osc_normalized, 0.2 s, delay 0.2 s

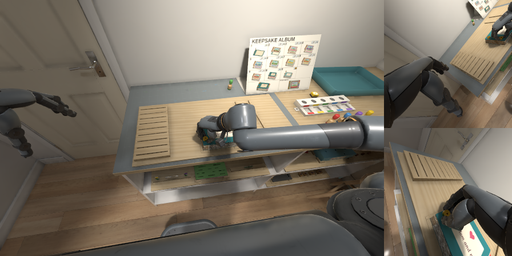R 452 -113 74, -1 2 -100, 79 61 0, 14, tips 17 30 123, 25 61 125, 6 60 124, -14 43 56. L 372 294 307, 0 1 -100, -94 34 0, 96, tips 17 13 122, 29 -106 123, 6 -107 125, -18 -107 121. Base. Head -8 52. Camera 124 -11 573, 61 -9 -79, -14 -99 0

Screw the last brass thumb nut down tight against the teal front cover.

[0.006, 0.001, -0.001, -0.005, 0.009, -0.534, 0.99, 0.000, 0.000, 0.000, 0.000, 0.000, 0.000, 0.000, 0.000, 0.000, 0.000, 0.000, 0.000, 0.000, 0.000, 0.000, 0.000, 0.000, 0.000, -1.00, 0.000, 0.000, 0.000, 0.000, 0.000, 0.000, 0.000, 0.000, 0.000, 0.000, 0.000, 0.000, 0.000, 0.000, 0.000, 0.000, 0.000]
